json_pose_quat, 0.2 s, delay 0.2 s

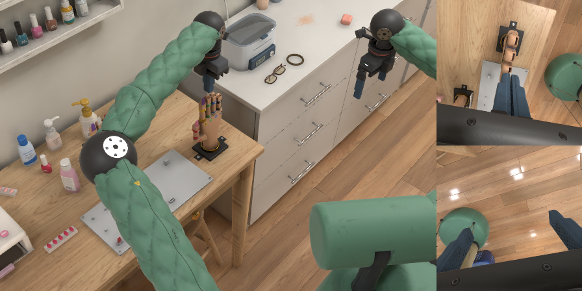R 464 -630 267, 0 0 -100, 0 -100 0, 110. L 776 -270 270, 1 0 -100, -100 -6 -1, 1. Base. Camera -106 528 1313, 49 -47 -74, -68 -73 1
{"right": {"position": [0.464, -0.630, 0.267], "rotation": [0.001, -1.000, 0.000, 0.000], "gripper": 0.110}, "left": {"position": [0.776, -0.270, 0.270], "rotation": [0.003, -0.728, 0.685, -0.005], "gripper": 0.001}, "base": [0.000, 0.000, 0.000]}

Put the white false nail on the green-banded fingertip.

{"right": {"rotation": [0.001, -1.000, 0.000, 0.001]}, "left": {"position": [0.776, -0.270, 0.259], "gripper": 0.000}}
